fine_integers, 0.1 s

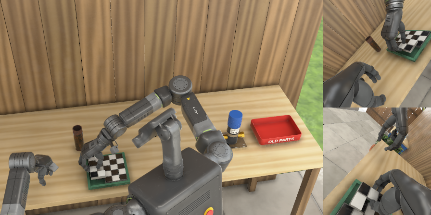R 449 74 62, 0 -1 -100, 48 88 -1, 24, tips 15 26 124, 23 65 126, 6 65 125, -10 43 56, -22 42 51. L 479 262 113, 0 -1 -100, -64 77 0, 37, tips 15 -20 125, 23 -73 125, 7 -72 125, -10 -40 66, -21 -39 59. Base. Camera -626 689 1420, 56 -51 -65, -66 -75 2
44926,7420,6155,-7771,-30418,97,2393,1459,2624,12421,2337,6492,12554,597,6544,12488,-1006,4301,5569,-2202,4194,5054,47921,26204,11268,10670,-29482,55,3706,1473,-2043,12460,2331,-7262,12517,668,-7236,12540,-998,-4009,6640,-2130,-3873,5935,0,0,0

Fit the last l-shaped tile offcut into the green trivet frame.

44644,8336,5007,-7895,-30356,-15,897,1609,4292,12016,2210,5514,12261,566,5782,12202,-1019,4325,5558,-2164,4195,5045,47904,26149,11306,10671,-29497,34,3667,1485,-2022,12465,2302,-7209,12514,665,-7242,12536,-1006,-4017,6564,-2115,-3860,5890,2,8,2
